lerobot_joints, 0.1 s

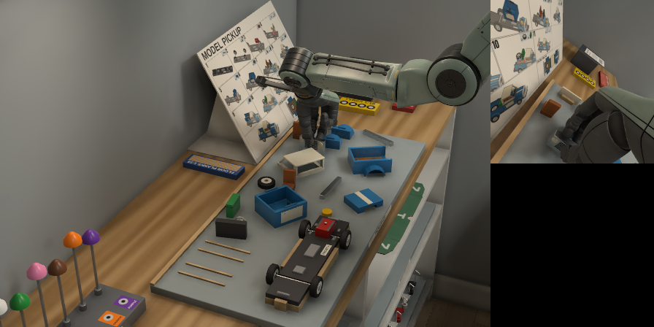R joints -6 26 62 -37 -89 92, 659 -61 58, 0 0 -100, 9 -100 0, 7, tips 19 42 148, 30 68 150, 8 68 149, -13 48 74. Torso joints 792. Camera -189 1366 937, 51 -70 -50, -81 -59 -2
{"j1.pos": -6.2, "j2.pos": 26.0, "j3.pos": 61.9, "j4.pos": -37.0, "j5.pos": -88.7, "j6.pos": 92.0, "grip.pos": 6, "thumb_x.pos": 19.4, "thumb_y.pos": 41.9, "thumb_z.pos": 148.2, "index_x.pos": 30.4, "index_y.pos": 68.4, "index_z.pos": 149.5, "middle_x.pos": 7.6, "middle_y.pos": 68.4, "middle_z.pos": 149.5, "ring_x.pos": -13.5, "ring_y.pos": 48.3, "ring_z.pos": 73.7, "t1.pos": 792.1}

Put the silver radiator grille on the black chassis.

{"j1.pos": -6.2, "j2.pos": 25.8, "j3.pos": 63.0, "j4.pos": -37.0, "j5.pos": -89.4, "j6.pos": 91.4, "grip.pos": 0, "thumb_x.pos": 20.5, "thumb_y.pos": 53.5, "thumb_z.pos": 144.9, "index_x.pos": 29.6, "index_y.pos": 63.3, "index_z.pos": 147.6, "middle_x.pos": 7.3, "middle_y.pos": 63.3, "middle_z.pos": 147.0, "ring_x.pos": -13.5, "ring_y.pos": 48.8, "ring_z.pos": 71.7, "t1.pos": 792.1}
